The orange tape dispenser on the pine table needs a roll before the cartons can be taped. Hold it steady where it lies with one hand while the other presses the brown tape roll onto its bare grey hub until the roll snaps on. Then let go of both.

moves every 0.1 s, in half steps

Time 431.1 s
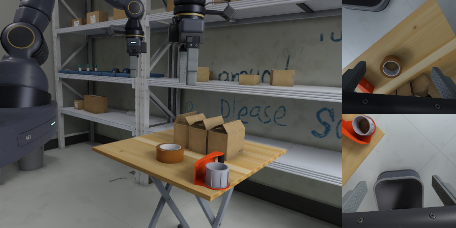C510 R510507398500600500509500400110e450417358 L467508489500600500491500600110e401407480

R498498498500500500460 L498498498500500500460
R496508511502494498460 L509506494500510500460
R492522530505486495460 L528520486500528500460
R488538551510476490460 L546534476500544500500
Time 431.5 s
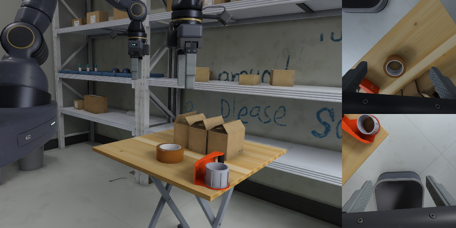C510 R509510402502600502515502401083e450418359 L471511487499600500504500600099e404408481

R485548566512468487460 L559542471500556500460
R483554575514466487468 L565546468500560498460
R483556577513464485500 L567548468500562498473
R483554575515464485500 L565548468502562498500
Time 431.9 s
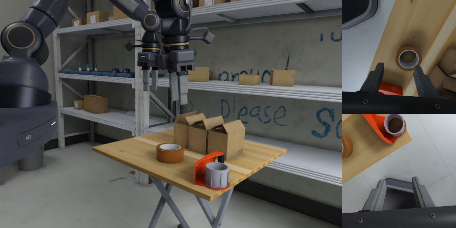C510 R507520415509599511536507407044e452420363 L483519482500600500540501592050e420414483

R481554577515464485500 L567548468502564500500
R481554575516464487500 L567546468500562500500
R480556580514464487500 L567548468500562500500
R481554577513464485500 L565548468500562498500
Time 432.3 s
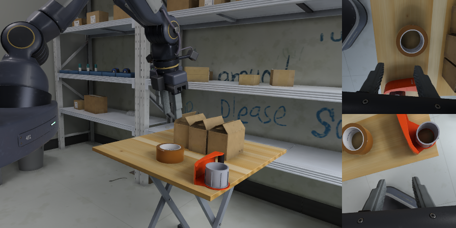C510 R502534434514596526563511423044e457426369 L498531475499600500579501561050e435423485

R480554580515464485500 L566548466500564498500
R481554577515464485500 L565546468500562498500
R481554577515464485500 L567548468500562498500
R481552575513464485500 L565548470500562498500
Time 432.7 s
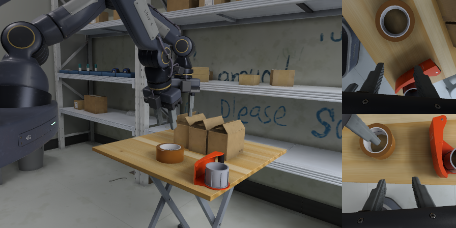C510 R498545450516591539582511443044e462436377 L512541469500600500598501520050e449435484

R479554576514464487500 L565546470502562500500
R479554578516464487500 L565546468502564500500
R479552576516464487500 L565546466500562498500
R476552574513464485500 L565548468500562498500
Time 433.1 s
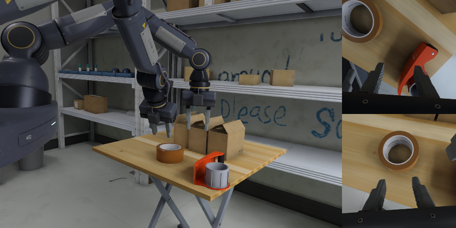C510 R494557466512585552594507467044e469449382 L526551463500600500597500475050e460450482

R477554576513464485500 L567548468500564498500
R481546567514470487500 L559542471500558500500
R484536552512476489500 L550534475502548498500
R488522533507484493500 L533522483502532498500
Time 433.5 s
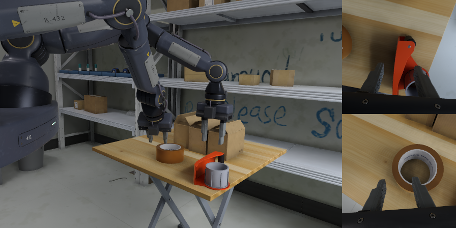C510 R490566479507579560599500487044e473465387 L538560458500600500581500441050e469466475

R495508513504492497500 L514510491
hold
R500498498
hold
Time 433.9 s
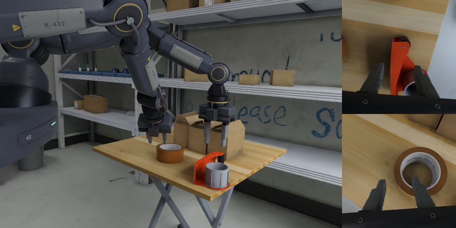C510 R490567480507579561599500489044e474469386 L539561457500600500579500439050e470468474

hold
hold
R497496496 L496496499
hold
L498496498
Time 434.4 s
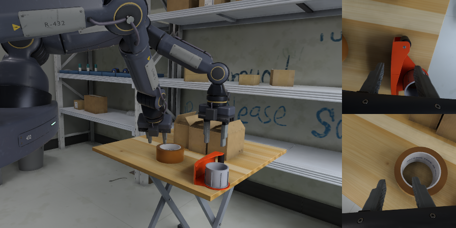C510 R490566480507579561599500489044e474468386 L539561457500600500579500439050e470468474

R498498498
hold
R498502502 L498502498
R500514512 L498516498
R501530522 L500534498498500500500
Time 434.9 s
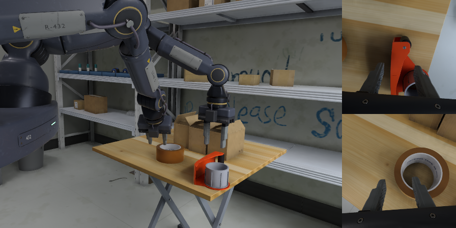C510 R490568482507579561599500489044e473470387 L539563457500600500579500439050e470468474

R502538528 L500544498
R502538530 L500544498
R502534528 L498542498
R501530522 L500534498
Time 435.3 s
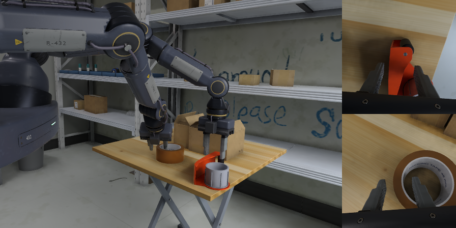C510 R491576488507579561599500489044e472480392 L539572457500600499579500439050e472475473

R500516512 L500518498
hold
L498498498
R498498498500500500460 L498498498500502500460
R498498498500500500460 L498498498500502500460
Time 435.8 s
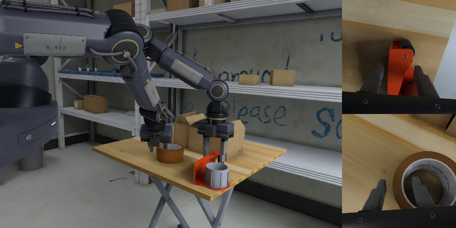C510 R491578489507579561599500489044e471483393 L539574457500600499579500438050e472477473

R498498498500500500460 L500498498500500500460
R498498498500500500460
R500498498500500500472 L498496498500500500460
L498496498500500500468
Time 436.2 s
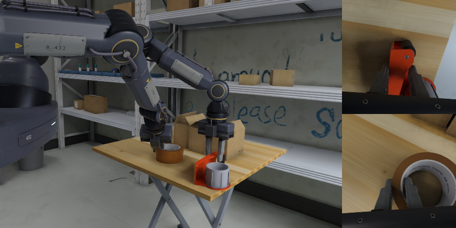C510 R491578489506579561599500489019e471483394 L539574457500600499579500438031e472477472

R500494498
R498480498
R498464498
R498456500
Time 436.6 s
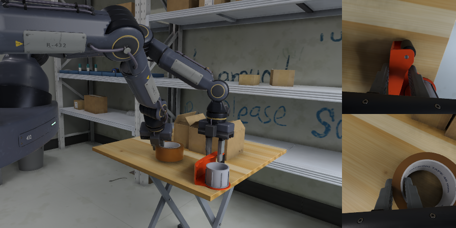C510 R491575489506579561599500489019e471480393 L539574457500600499579500438031e472477472

R500460498
R500474498
R500490498502498498500
hold
